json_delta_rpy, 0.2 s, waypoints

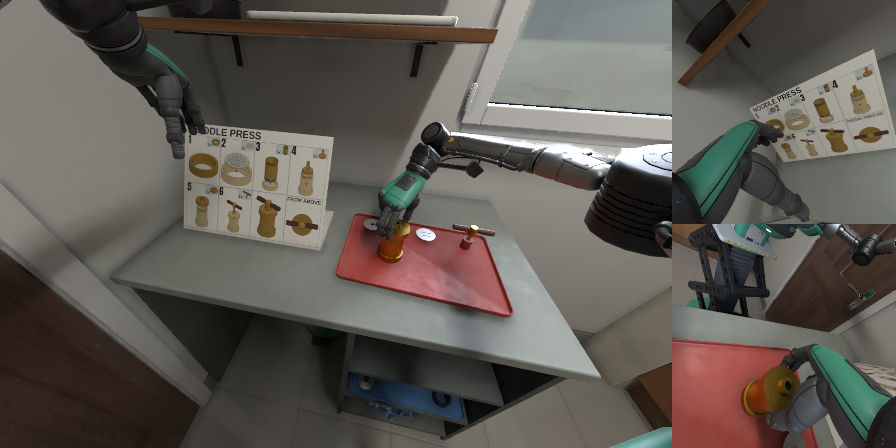R 545 -265 97, 0 1 -100, -46 89 1, 60, tips 13 8 124, 25 83 125, 7 83 124, -10 42 56, -22 41 51. L 587 139 318, 0 0 -100, -100 0 0, 96, tips 15 12 123, 21 -106 124, 4 -106 125, -13 -107 122, -28 -104 102. Base. Camera 159 -18 451, 76 -18 -63, -21 -98 4

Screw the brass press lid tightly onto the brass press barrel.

{"right": {"position": {"x": 3.0, "y": -1.6, "z": -9.4}, "rotation": {"roll": 0.0, "pitch": 0.0, "yaw": -15.0}, "grip": 0.47, "thumb": {"thumb_x": 4.3, "thumb_y": 41.7, "thumb_z": -9.8}, "index": {"index_x": -2.9, "index_y": -22.7, "index_z": -3.9}, "middle": {"middle_x": -1.1, "middle_y": -20.7, "middle_z": -4.7}, "ring": {"ring_x": -0.2, "ring_y": 0.3, "ring_z": -0.4}, "little": {"little_x": 0.8, "little_y": -0.9, "little_z": 0.8}}, "left": {"position": {"x": 1.9, "y": -0.7, "z": -0.9}, "rotation": {"roll": 0.1, "pitch": 0.1, "yaw": 0.0}}, "base": {"forward": 0.2, "left": 0.0, "turn_left": 0.0}}
